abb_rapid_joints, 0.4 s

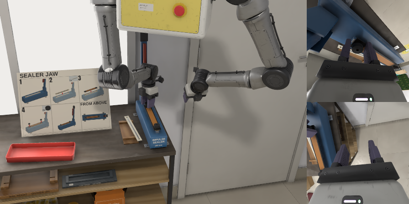R joints 12 34 -77 104 -12 -51 -120, 298 -80 172, 51 28 -81, 49 -87 0, 53. L joints -12 -5 -10 88 -8 -77 155, 296 135 104, 0 0 -100, -58 -82 0, 36. Torso joints 692. Base. Camera -1198 -265 979, 85 21 -49, 26 -97 3
T_ROB_R: MoveAbsJ [11.7,33.9,-77.5,104.2,-12.4,-51.4,-120.4], vmax, fine, tool0;
T_ROB_R: g_MoveTo 52.6;
T_ROB_L: MoveAbsJ [-12.2,-5.4,-9.8,88.4,-7.5,-77.3,155.0], vmax, fine, tool0;
T_ROB_L: g_MoveTo 36.2;
Set_torso [691.8];
Set_base [0.0,0.0,0.0];

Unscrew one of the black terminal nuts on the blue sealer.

T_ROB_R: MoveAbsJ [11.7,33.9,-77.5,104.1,-12.4,-51.3,-120.4], vmax, fine, tool0;
T_ROB_L: MoveAbsJ [-7.8,8.1,-26.5,88.2,3.7,-77.3,118.2], vmax, fine, tool0;
